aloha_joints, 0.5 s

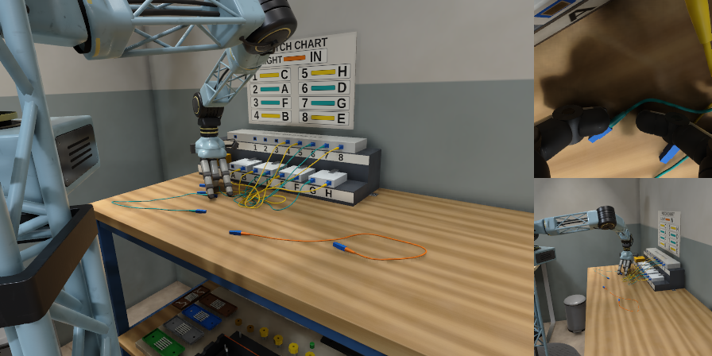R joints 61 81 63 85 -76 62 -171, 753 -298 7, 3 5 -100, -98 -18 -3, 24, tips 0 -25 158, 30 125 157, 0 23 160, -30 125 157. Torso joints 596. Base. Camera -366 -271 347, 94 -19 -28, -21 -98 -4
[1.058, 1.415, 1.104, 1.490, -1.319, 1.087, -2.992, 0.16, 0.000, -0.025, 0.158, 0.030, 0.125, 0.157, 0.000, 0.023, 0.160, -0.030, 0.125, 0.157, 0.596, 0.000, 0.000, 0.000]

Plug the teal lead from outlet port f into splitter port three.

[1.058, 1.418, 1.105, 1.477, -1.316, 1.085, -3.004, 0.16, 0.000, -0.025, 0.158, 0.030, 0.128, 0.154, 0.000, 0.022, 0.160, -0.030, 0.124, 0.157, 0.596, 0.000, 0.000, 0.000]
